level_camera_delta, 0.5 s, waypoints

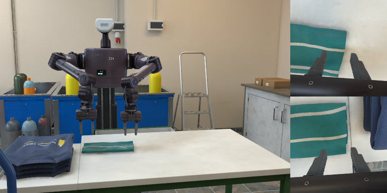R -316 456 1624, 0 100 0, -99 0 -15, 48. L -79 471 1656, -1 100 0, 99 1 15, 48. Base. Camera 1349, 0 16 99, 100 0 0

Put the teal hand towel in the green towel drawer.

R500500500500500500499 L498555484499503505500 B500500500
